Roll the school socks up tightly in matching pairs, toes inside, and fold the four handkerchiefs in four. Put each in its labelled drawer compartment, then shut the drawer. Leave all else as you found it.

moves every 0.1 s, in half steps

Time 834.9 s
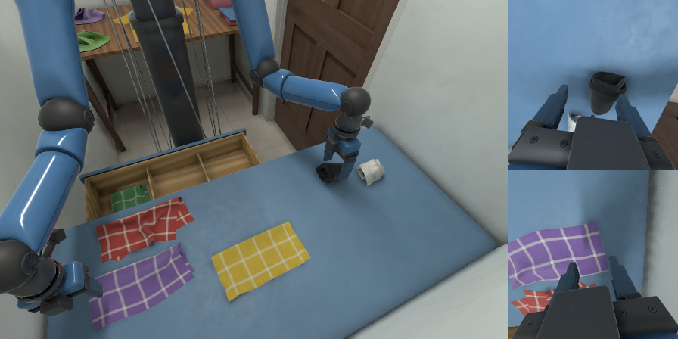C553 R410656277500600500409500459050e398596356 L568655369504599487467514593079e512612434

hold
L499500502
hold
hold
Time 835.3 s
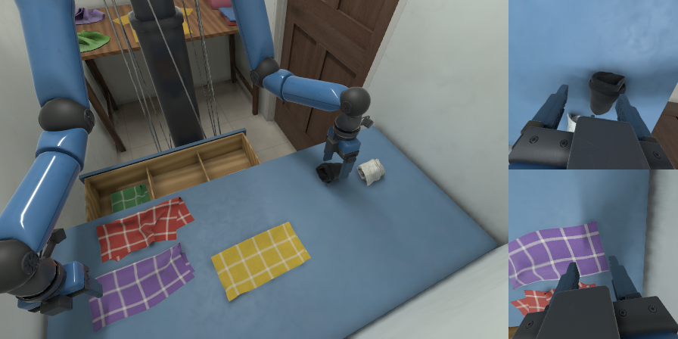C553 R410655277500600500409500459050e398596356 L568655369504599486467514593079e512613434

R502508501
R502516501500498500500
R502526501501496498500 L500500500
R502532501501496498500
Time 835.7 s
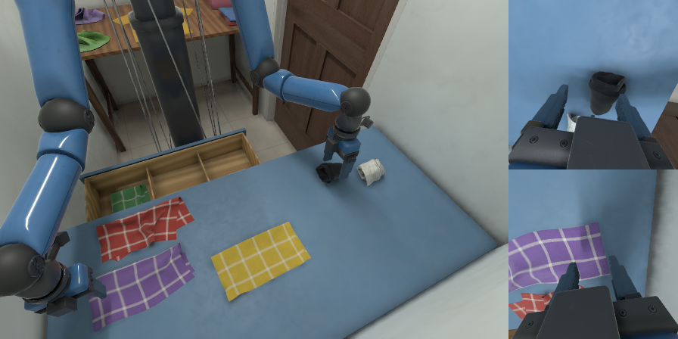C553 R410660277500600501410501457050e398596355 L568655369504599487467514593079e512613434

R503536499501496498500
R503540497501496498500
R503538499501496498500
R502534501501496498500
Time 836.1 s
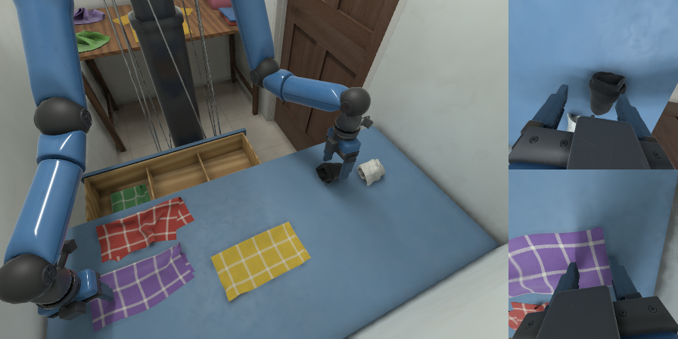C553 R411669276502600502411502454050e399594353 L568655369504599487467514593079e512613434

R501526498498496499500
R501518498
hold
hold
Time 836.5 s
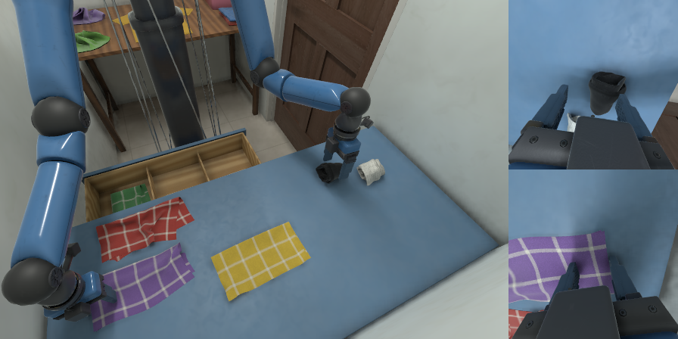C553 R411672276502600501412502453050e399592352 L568655369504599487467514593079e512612434

R499500502
hold
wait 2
R500502500
R500504500
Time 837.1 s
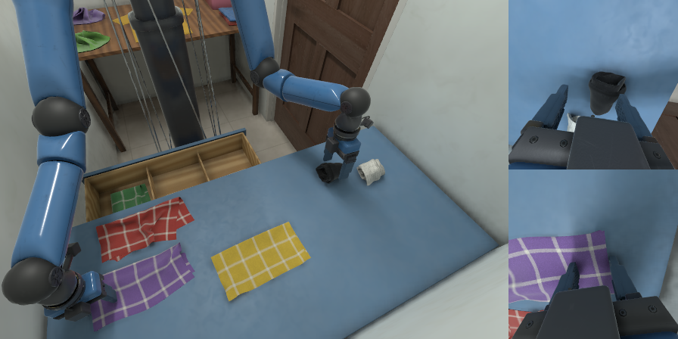C553 R411672276502600501412502453050e399593352 L568655369504599487467514593079e512613434

R500504500
R500504500
hold
R500506500
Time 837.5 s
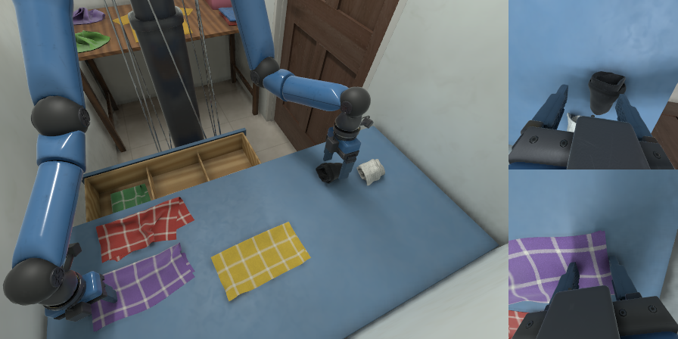C553 R411672276502600501412502453050e399592352 L568655369504599486467514593079e512612434

R500508500
hold
hold
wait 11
R500508500500498500500
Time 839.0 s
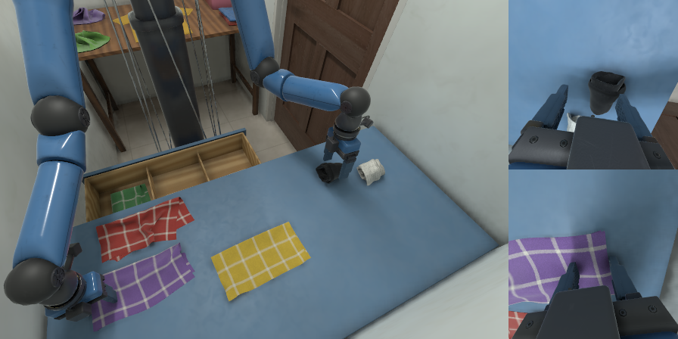C553 R411673276501600501412501453050e399592352 L568655369504599486467514593079e512612434

R500508500499498502500
hold
hold
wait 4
R499508502500500500492
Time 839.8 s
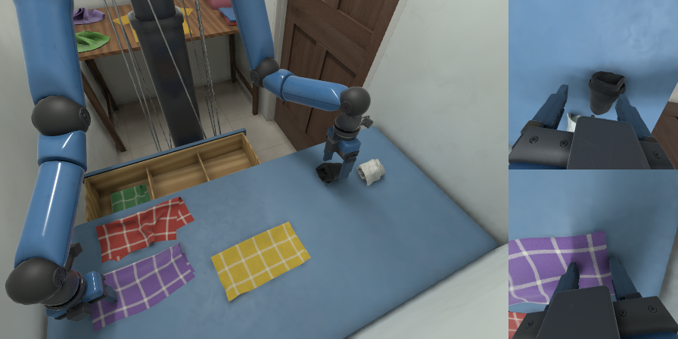C553 R411673276500600500412500453050e399592352 L568655369504599486467514593079e512613434

hold
hold
hold
hold
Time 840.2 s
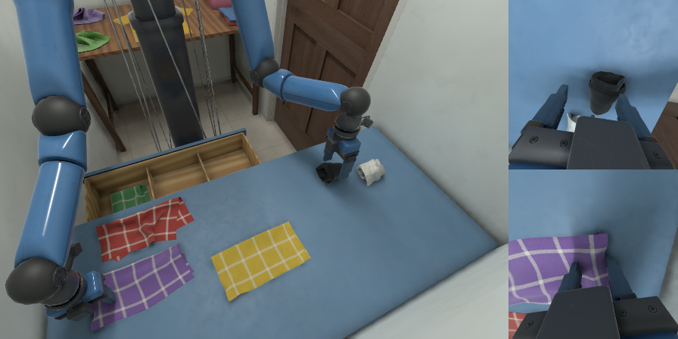C553 R411673276500600500412500453043e399592352 L568655369504599486467514593079e512612434

R499508502500500500503
R499508502500500500497
R503508503
R505508504500500500490
R506508505
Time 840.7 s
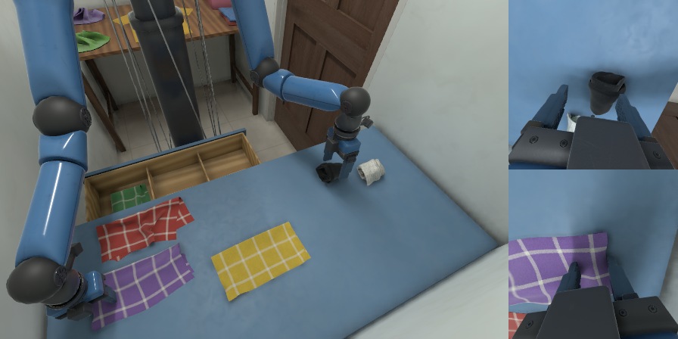C553 R411673276500600500412500453041e399593352 L568655369504599486467514593079e512612434

R506508505500500500490
R506508505500500500492
R506508505500500500490
R506508505503500499497
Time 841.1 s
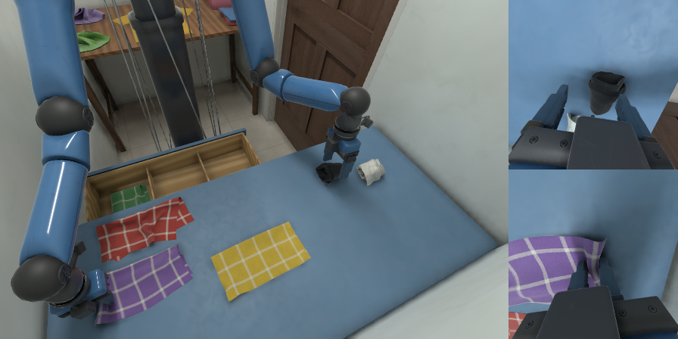C553 R412673277500600500412500453022e400593353 L568655369504599486467514593079e512612434

R505508504503500499504
R506508505500500500500
hold
hold
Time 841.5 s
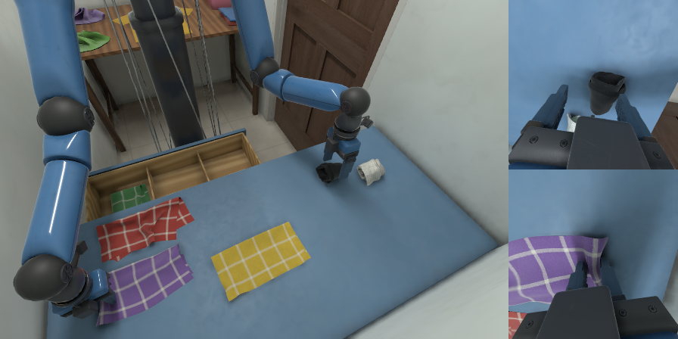C553 R413673277500600500412500453025e400593353 L568655369504599486467514593079e512612434

hold
hold
R503508503500500500492
hold
hold
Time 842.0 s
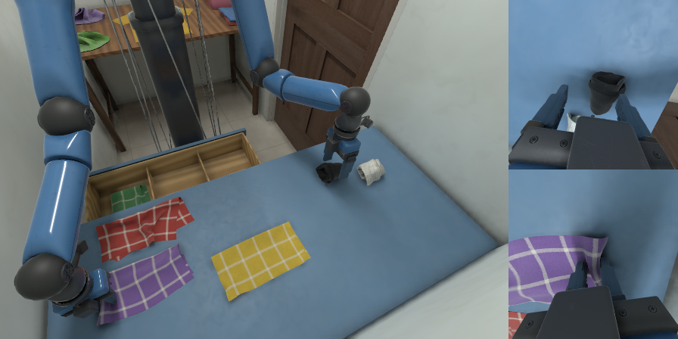C553 R413673277500600500412500453025e400594354 L568655369504599486467514593079e512612434

R499510502
R499510502502500501503
hold
R499508502500500500497
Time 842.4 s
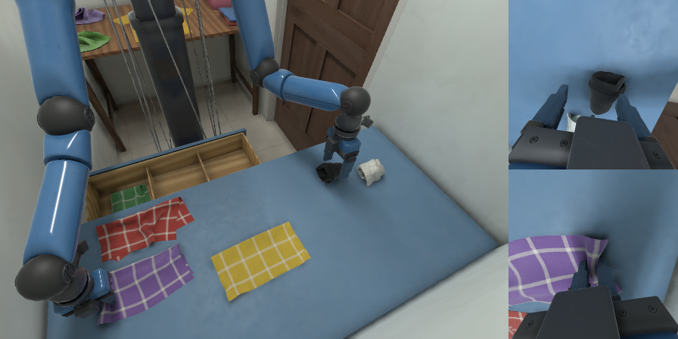C553 R414673277500600500412500452017e400593353 L568655369504599486467514593079e512612434

R502510505
R504510506500502500490
R506510507
R506510507502500501490
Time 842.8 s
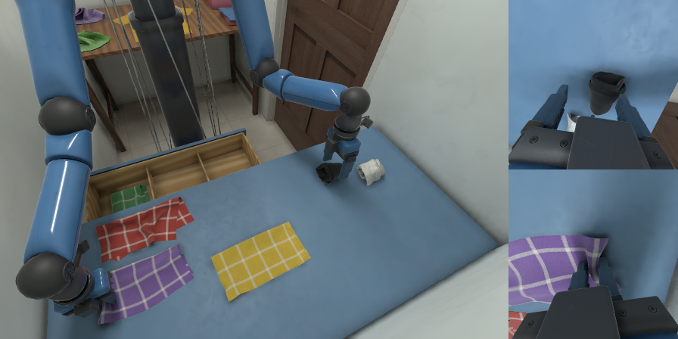C553 R414673278500600500412500453017e400594354 L568655369504599486467514593079e512612434

R506510507502498501491
R506510505500500500494
R506510507500500500494
R506510507502500501494
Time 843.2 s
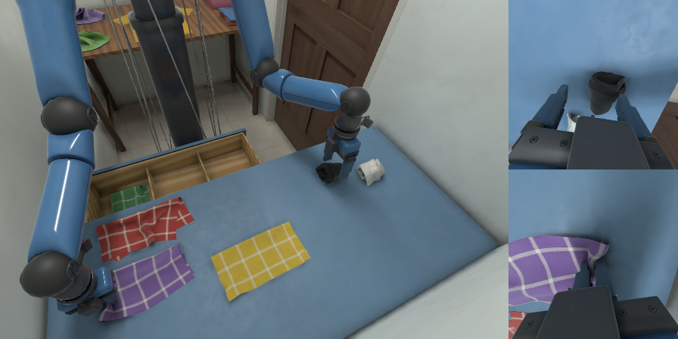C553 R415673278500600499412500453011e401595355 L568655369504599486467514593079e512612434

R506510507503500499494
R506510507501500498494
R504508506500500500494
hold
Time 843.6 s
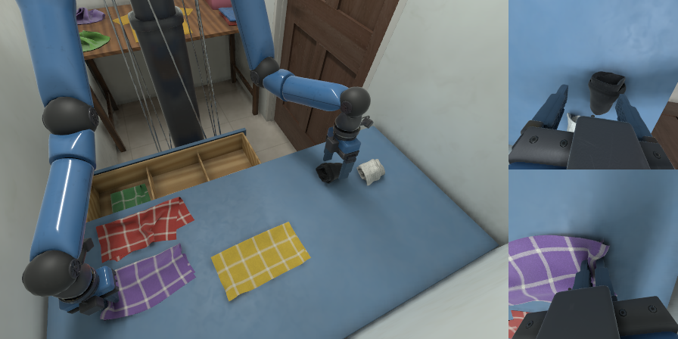C553 R416673279500600500412500453011e401595355 L568655369504599486467514593079e512613434

R501510503
hold
hold
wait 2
R503506503 L501496498
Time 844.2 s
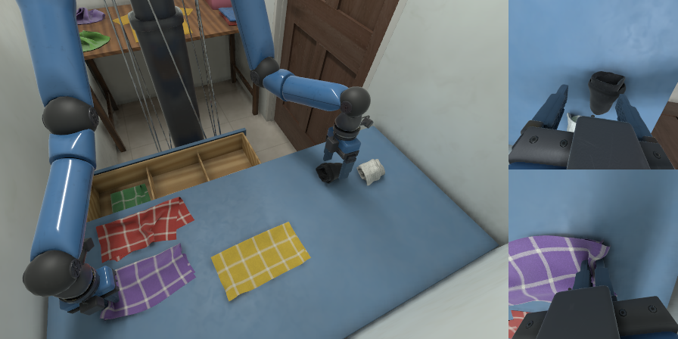C553 R416673279500600500412500453011e401595355 L568655369504599486467514593079e512612434

R503496503e502488501 L501486498e500486500
R501480503e500470500 L500472500e500470500
R500460500e500458500 L500460500e500460500
R499448502e499460502 L499450502e501458498
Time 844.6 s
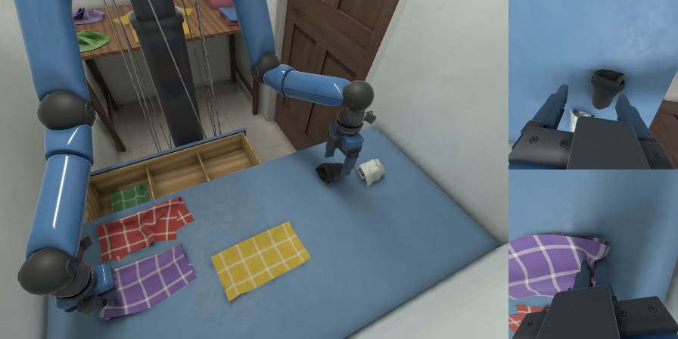C553 R416668279500600500412500453011e401590355 L568649369504599487467514593079e512607434

R499446502e499462502 L499448502e501458498
R500454500e500460500 L500454500e500460500
R500460500e501458498 L500462500e500460500
R500460500e501458498 L500460500e500458500
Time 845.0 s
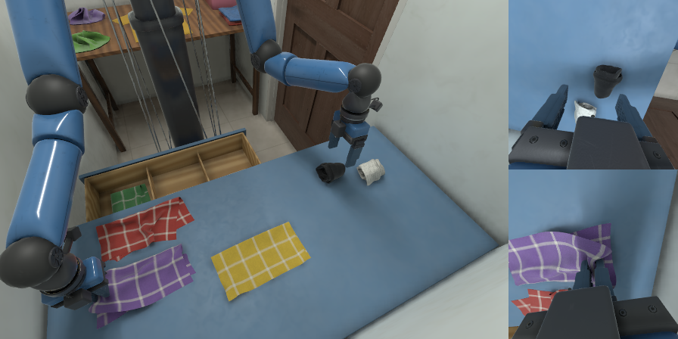C553 R416658279500600500412500453011e401581356 L568640369505599486467514593079e512598434

R500460500e501458498 L500460500e500458500
R500460500e501458498 L500460500e500460500
R500458500e500460500 L499460502e500460500
R500458500e500460500 L499460502e500460500
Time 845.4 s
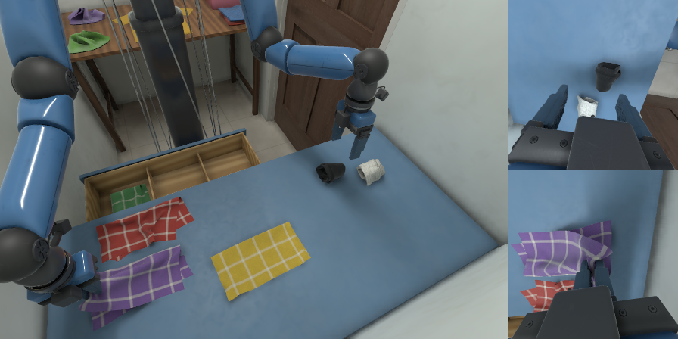C553 R416648279500600500412500453011e401572356 L568630369504599487467514593079e512589434

R499464502e501458498 L500464500e500460500
R500474500e502456496 L500472500e499462502
R500488500e502474496 Le499478502
hold
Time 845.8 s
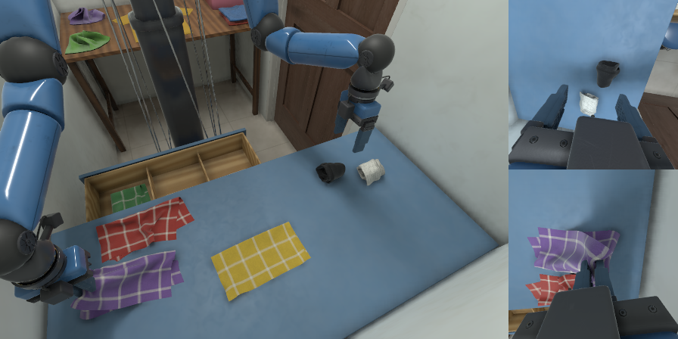C553 R416642279500600500412500453011e401563355 L568624369504599487467514593079e512581434

hold
hold
hold
R504488502498502499500 L491498496498498504500
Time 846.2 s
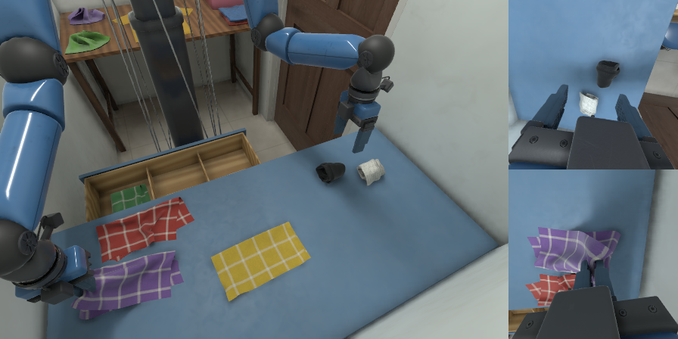C553 R416643279500600500412500453011e401564355 L568624369504599487467514593079e512581434

R507476503496504500500 L481498494495496506497
R511466505494506499500 L474500490493494510500
R516460507490508498500 L466500489491492516500
R521454507487510499500 L460502486487492518500
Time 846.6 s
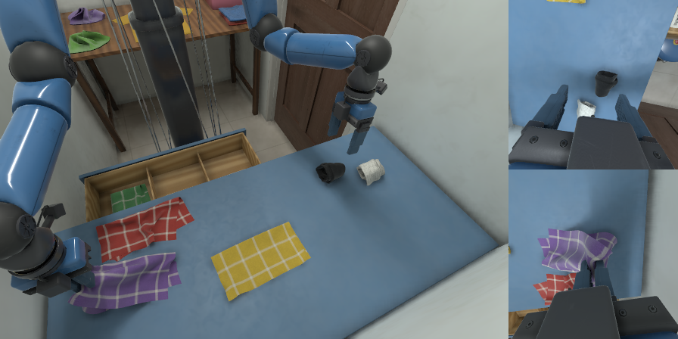C553 R419636280501600494410498457011e401569361 L562624367497598482462516591076e511582435

R523450508487512499500 L456502485487490518495
R524448509487512499500 L455502482487490518500
R524452511487512499500 L454502481486490520497
R525454512487512499500 L454502481486490520500
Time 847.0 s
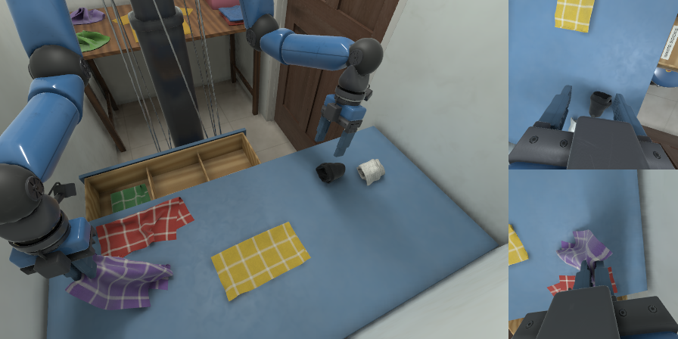C553 R424625282501599484406495466011e403573368 L552625363485595472452518586068e508583438

R528456511487512499500 L455502482486490520497
R530458511487512499500 L455502484486490520500
R533458510487512499500 L455502484487490518497
R532460512486514498500 L455502482487490518500
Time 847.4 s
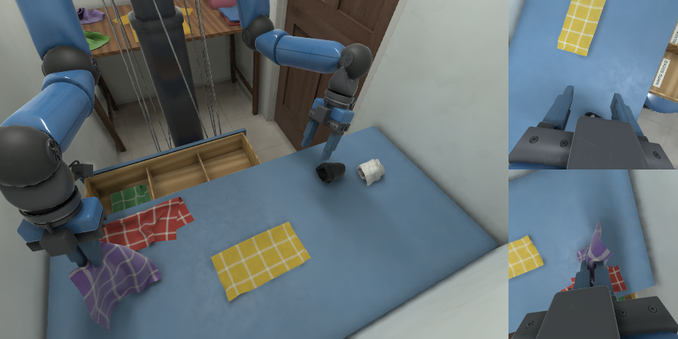C553 R431615284500597474403493476011e405576373 L542626359474588461443519580062e505585441

R532460512484514497500 L455504482486490520497
R535458514484514497500 L457502483486490520500
R537460515483516499500 L456502485486490520497
R539462516483516499500 L456504485485490518500
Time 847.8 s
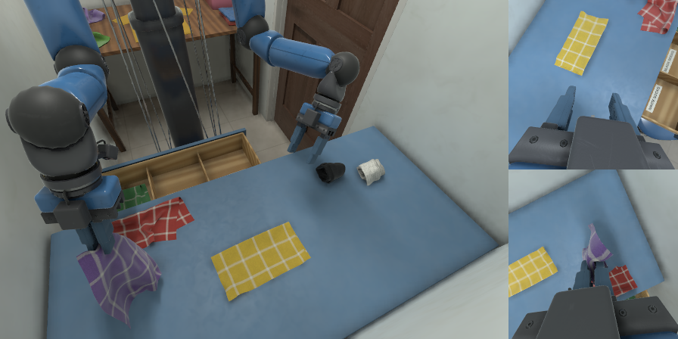C553 R439606287497593462401492488010e408578378 L532626355464579450434517573056e501586445

R539466516484514497500 L456506485487490518497
R539470516484514497500 L457504483486490520500
R541474516483514499500 L456504485486490520497
R541478516483516499500 L458504485487490518500
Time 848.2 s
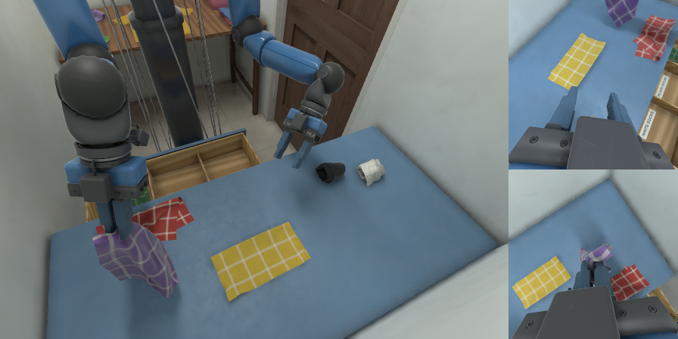C553 R448599291494587451400493501010e412579382 L523628352458568440426513566050e497587449

R540482518484516497500 L458506485487490518497
R542484519484514497500 L458506485486490520500
R544484520483514499500 L457506487486490520497
R544486520483514499500 L457506487485490518500
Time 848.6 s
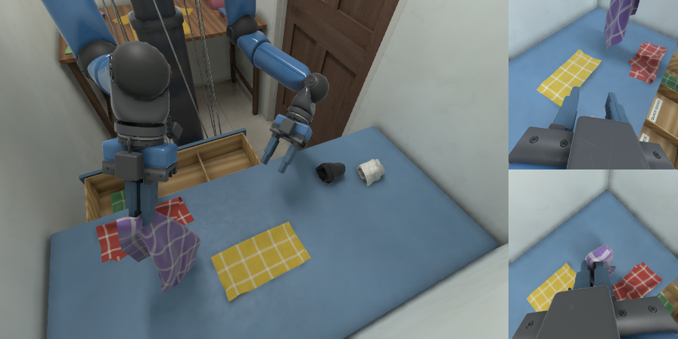C553 R457595295488580441401495513010e416579386 L513629348454555430420508559044e493588453

R544488520484514497500 L458508485485490518497
R540490518486514498500 L462508487487490518500
R536492517487512499500 L467506490490492517500
R528496515489508499500 L475504493492494512500
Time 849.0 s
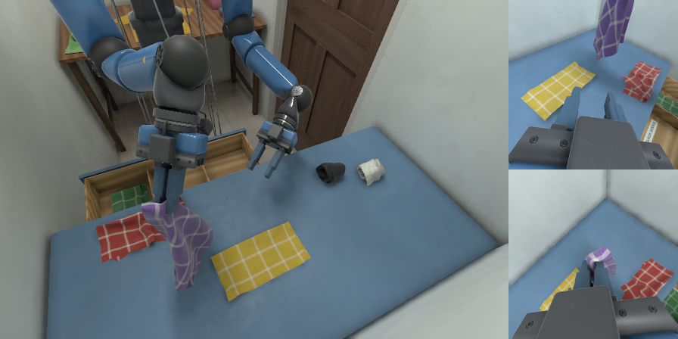C553 R466593299483573434403499524010e421578388 L505631346453542422415502553041e490588456

R519498511494506499500 L482504496494496508500
R511500505 L490502498
R504500502498500499500
hold
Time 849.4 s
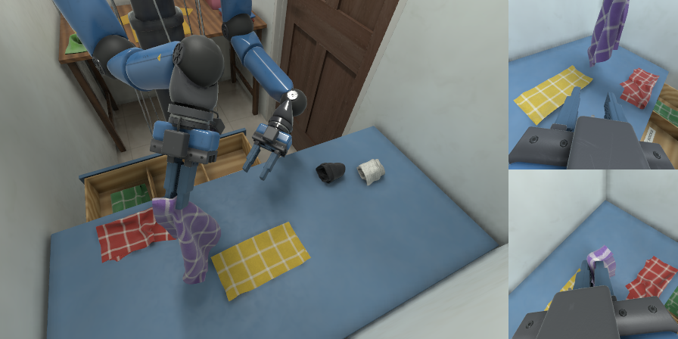C553 R469593300481571432404500527010e422578389 L502631345452538421414500551041e490588457

R498498499500500500500
hold
hold
hold
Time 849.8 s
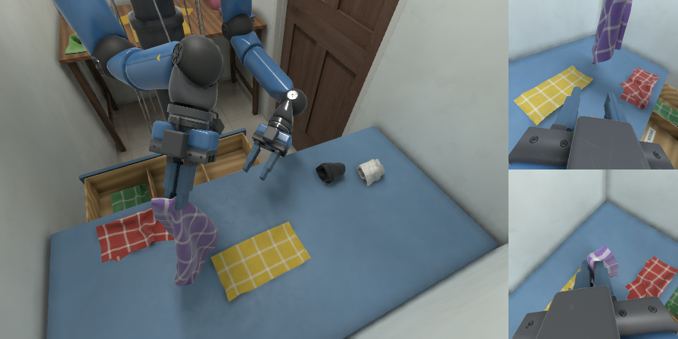C553 R469593300481571432404500527010e422578389 L502631345452538421414500551041e490588457

B501504500
B502516500
R504500502 B504530500
B505539500
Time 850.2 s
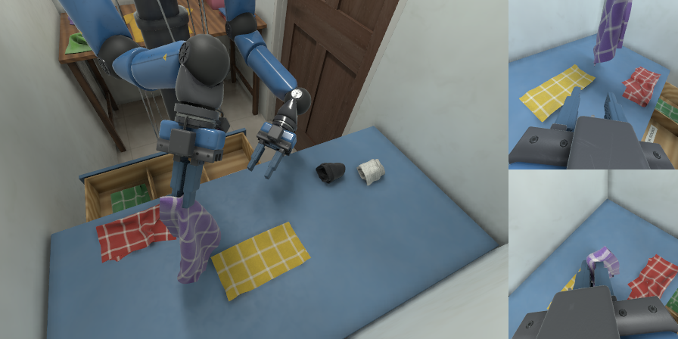C553 R474593301482571432404501527010e429578391 L507631346453538421414500551041e496588459

B506540500
B505535500
B503521500
hold
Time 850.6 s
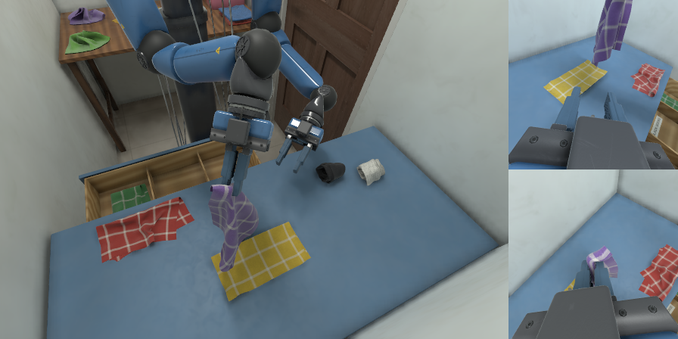C553 R493593307480570432404499527010e443578395 L525632351452537420414499551041e511588463

hold
hold
hold
hold
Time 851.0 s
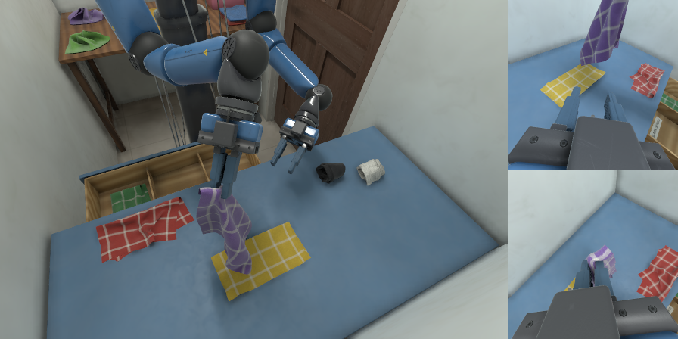C553 R487593305482571432404501527010e442578395 L521631350453538421414500551041e510588463

hold
hold
hold
hold
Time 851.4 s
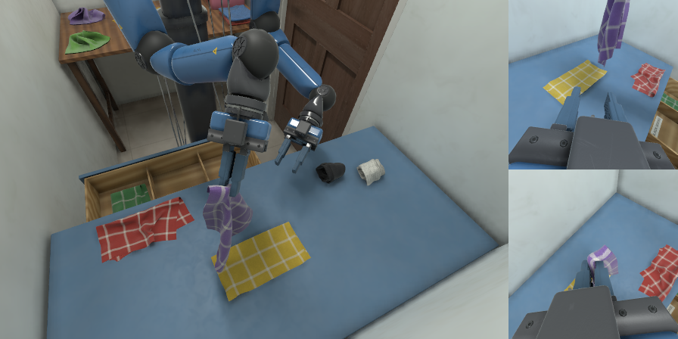C553 R490593306481571432404500527010e443578395 L524631351452538421414500551041e510588463

hold
B500500500
hold
hold
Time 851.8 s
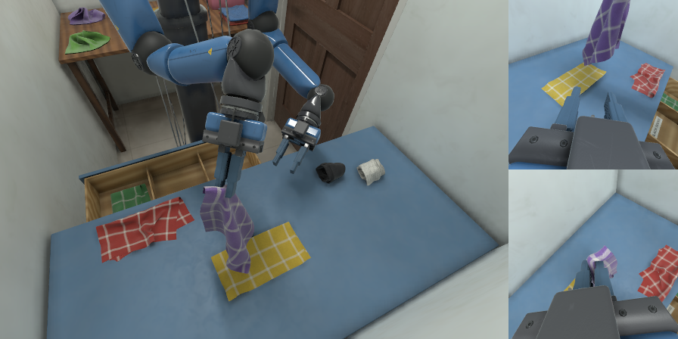C553 R489593306481571432404500527010e443578395 L523631351452538421414500551041e510588463

hold
hold
hold
hold
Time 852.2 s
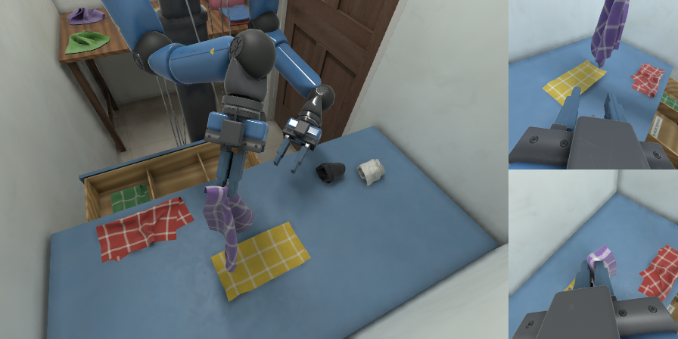C553 R490593306481571432404500527010e443578395 L523631351452538421414500551041e510588463

hold
hold
hold
hold
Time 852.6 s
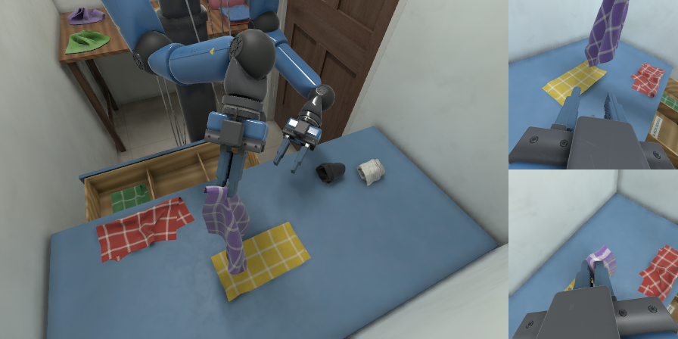C553 R490593306481571432404500527010e443578395 L523631351452538421414500551041e510588463

hold
hold
hold
hold
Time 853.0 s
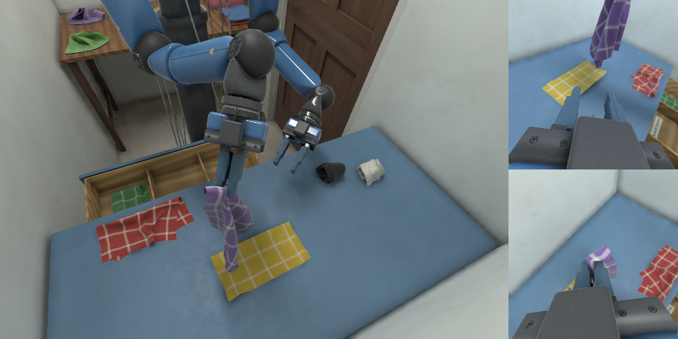C553 R490593306481571432404500527010e443578395 L523631351452538421414500551041e510588463

hold
hold
hold
hold
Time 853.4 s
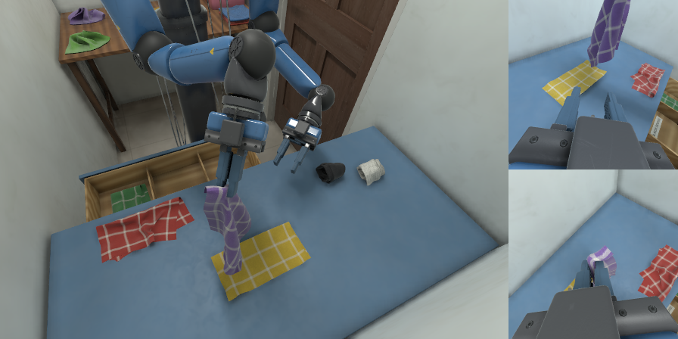C553 R490593306481571432404500527010e443578395 L523631351452538421414500551041e510588463

hold
hold
hold
hold
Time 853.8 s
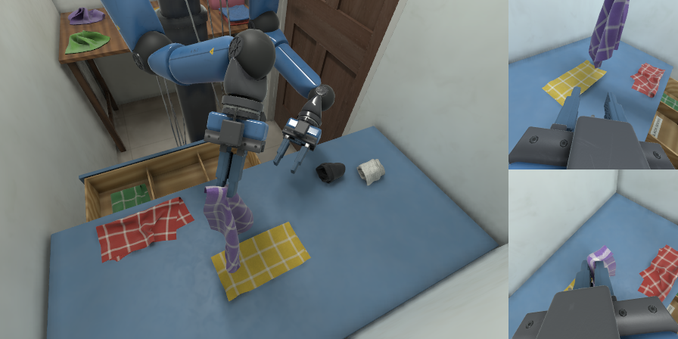C553 R490593306481571432404500527010e443578395 L523631351452538421414500551041e510588463

hold
hold
hold
hold
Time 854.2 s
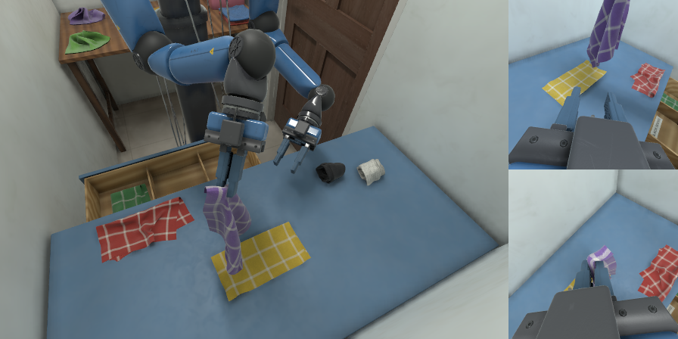C553 R490593306481571432404500527010e443578395 L523631351452538421414500551041e510588463

hold
hold
hold
hold
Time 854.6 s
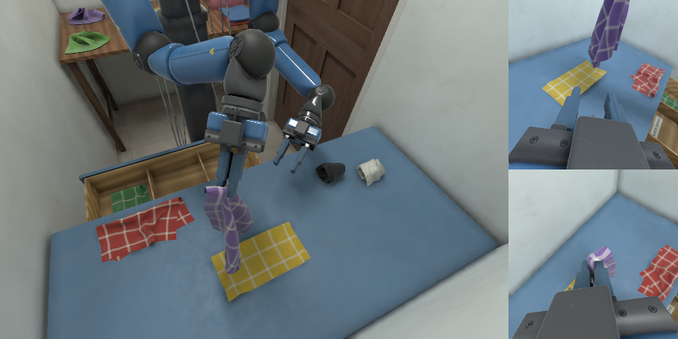C553 R490593306481571432404500527010e443578395 L523631351452538421414500551041e510588463

hold
hold
hold
hold
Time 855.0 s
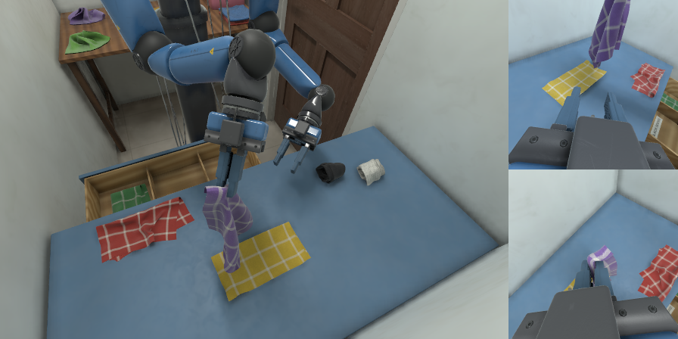C553 R490593306481571432404500527010e443578395 L523631351452538421414500551041e510588463

hold
hold
hold
hold
